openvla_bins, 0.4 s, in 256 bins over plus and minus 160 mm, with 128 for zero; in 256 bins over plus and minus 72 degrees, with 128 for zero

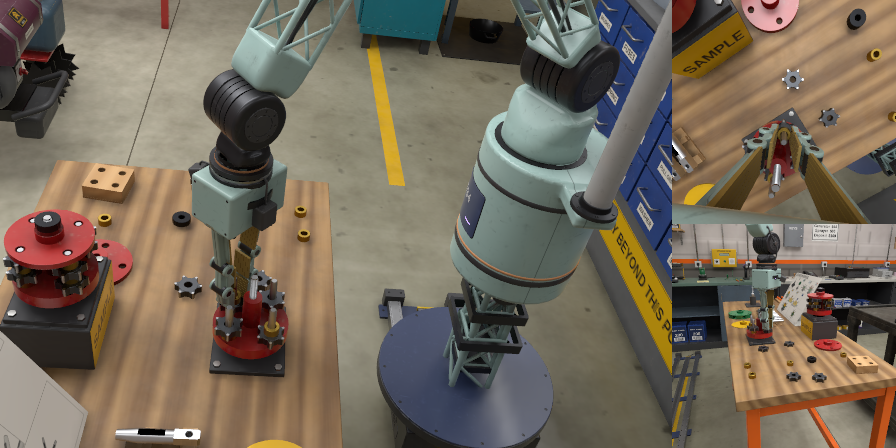R -167 106 1169, -13 77 63, 61 -44 66, 24. Camera 924, 13 -77 -63

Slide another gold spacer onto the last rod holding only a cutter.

128 129 128 128 128 128 56
